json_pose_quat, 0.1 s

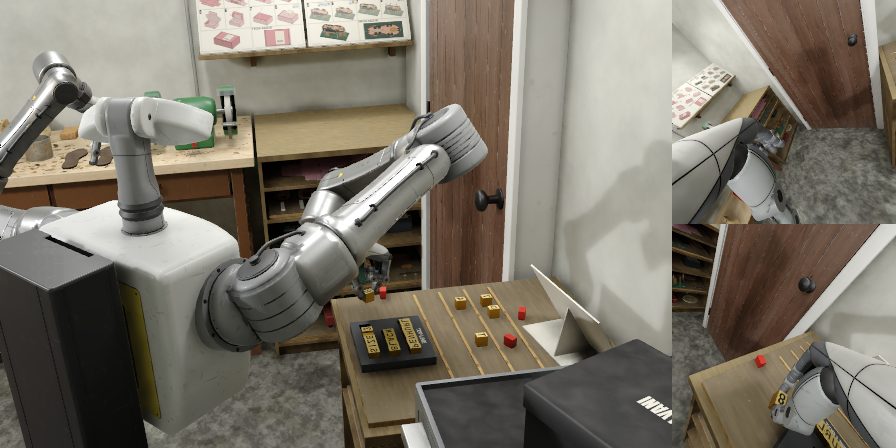R 556 -24 79, 0 1 -100, 95 -32 0, 6, tips 16 34 134, 17 67 135, 7 47 73, -11 43 65. L 380 557 338, 0 0 -100, -100 0 0, 104, tips 9 10 133, 25 -112 135, 6 -113 135, -11 -113 131. Camera -527 -881 823, 70 60 -39, 64 -77 -5
{"right": {"position": [0.556, -0.024, 0.079], "rotation": [0.003, -0.813, -0.583, -0.001], "gripper": 0.006, "thumb": [0.016, 0.034, 0.134], "index": [0.017, 0.067, 0.135], "middle": [0.007, 0.047, 0.073], "ring": [-0.011, 0.043, 0.065]}, "left": {"position": [0.380, 0.557, 0.338], "rotation": [0.001, 0.707, -0.707, 0.000], "gripper": 0.104, "thumb": [0.009, 0.010, 0.133], "index": [0.025, -0.112, 0.135], "middle": [0.006, -0.113, 0.135], "ring": [-0.011, -0.113, 0.131]}}

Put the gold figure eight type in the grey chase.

{"right": {"position": [0.550, -0.027, 0.088], "rotation": [0.012, -0.896, -0.445, 0.002], "gripper": 0.000, "thumb": [0.018, 0.055, 0.127], "index": [0.020, 0.047, 0.128], "middle": [0.007, 0.047, 0.071], "ring": [-0.011, 0.044, 0.063]}, "left": {"position": [0.381, 0.557, 0.338]}}
